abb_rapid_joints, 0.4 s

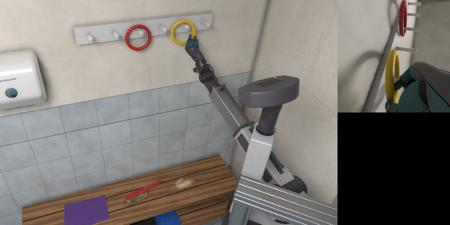R joints -54 111 237 -17 36 -65, 516 672 1084, 71 23 67, -64 61 47, 0, tips 14 35 122, 19 63 123, 7 32 70, -8 29 64, -17 31 57. Torso joints 604. Camera -967 182 1750, 73 30 -61, 41 -91 3
MoveAbsJ [-54.3,110.8,236.5,-16.9,36.2,-64.6], vmax, fine, tool0;
g_MoveTo 0.0;
Set_thumb [13.5,34.8,121.7];
Set_index [18.6,62.7,122.6];
Set_middle [6.6,32.3,69.8];
Set_ring [-7.7,28.6,64.4];
Set_little [-16.6,31.2,56.6];
Set_torso [604.0];

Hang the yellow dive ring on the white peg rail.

MoveAbsJ [-54.2,110.5,237.3,-16.8,36.5,-64.7], vmax, fine, tool0;
Set_thumb [18.2,55.6,112.7];
Set_index [19.4,42.1,116.4];
Set_middle [6.6,32.3,69.6];
Set_ring [-7.9,28.6,62.9];
Set_little [-16.0,31.4,57.5];
